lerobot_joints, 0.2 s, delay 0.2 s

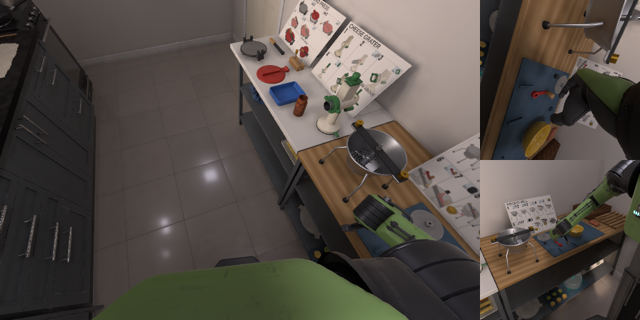R joints -36 53 123 -104 33, 179 -489 1010, -65 -53 -54, 75 -54 -38, 26, tips 15 18 124, 15 75 125, 7 44 74, -10 40 66. Torso joints 893. Base. Camera 118 -7 1633, 52 -5 -85, -10 -99 0
{"j1.pos": -35.6, "j2.pos": 52.7, "j3.pos": 122.6, "j4.pos": -103.5, "j5.pos": 32.8, "grip.pos": 27, "thumb_x.pos": 14.8, "thumb_y.pos": 18.5, "thumb_z.pos": 124.4, "index_x.pos": 15.3, "index_y.pos": 75.1, "index_z.pos": 125.2, "middle_x.pos": 6.6, "middle_y.pos": 43.7, "middle_z.pos": 73.7, "ring_x.pos": -10.0, "ring_y.pos": 40.2, "ring_z.pos": 66.2, "t1.pos": 892.8, "forward.pos": 0.0, "left.pos": 0.0, "turn_left.pos": 0.0}

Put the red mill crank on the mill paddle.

{"j1.pos": -35.2, "j2.pos": 51.5, "j3.pos": 120.3, "j4.pos": -103.4, "j5.pos": 14.9, "grip.pos": 27, "thumb_x.pos": 14.9, "thumb_y.pos": 17.8, "thumb_z.pos": 124.4, "index_x.pos": 15.3, "index_y.pos": 75.2, "index_z.pos": 125.2, "middle_x.pos": 6.6, "middle_y.pos": 43.7, "middle_z.pos": 73.8, "ring_x.pos": -10.1, "ring_y.pos": 39.7, "ring_z.pos": 66.3, "t1.pos": 892.8, "forward.pos": 0.0, "left.pos": 0.0, "turn_left.pos": 0.0}
